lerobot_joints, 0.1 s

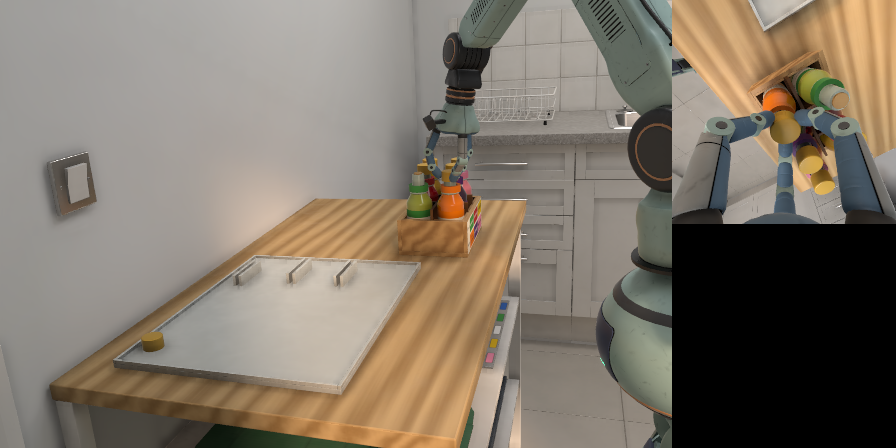R joints 45 23 102 15 46 4, 384 -342 173, 16 0 -99, 52 -85 8, 28, tips 0 -20 145, 19 11 146, -20 14 145. Torso joints 304. Base. Camera 127 1021 478, 34 -90 -28, -94 -34 -8
{"j1.pos": 44.8, "j2.pos": 23.0, "j3.pos": 101.7, "j4.pos": 14.8, "j5.pos": 45.7, "j6.pos": 3.6, "grip.pos": 20, "thumb_x.pos": 0.0, "thumb_y.pos": -20.5, "thumb_z.pos": 145.0, "index_x.pos": 19.2, "index_y.pos": 11.1, "index_z.pos": 145.6, "middle_x.pos": -19.6, "middle_y.pos": 13.5, "middle_z.pos": 144.9, "t1.pos": 304.3, "forward.pos": 0.0, "left.pos": 0.0, "turn_left.pos": 0.0}

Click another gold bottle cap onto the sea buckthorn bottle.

{"j1.pos": 44.9, "j2.pos": 22.7, "j3.pos": 101.5, "j4.pos": 14.7, "j5.pos": 46.4, "j6.pos": 3.7, "grip.pos": 22, "thumb_x.pos": 0.0, "thumb_y.pos": -23.5, "thumb_z.pos": 145.0, "index_x.pos": 21.2, "index_y.pos": 12.1, "index_z.pos": 145.6, "middle_x.pos": -21.6, "middle_y.pos": 14.5, "middle_z.pos": 144.9, "t1.pos": 304.1, "forward.pos": -0.1, "left.pos": -0.2, "turn_left.pos": 0.0}
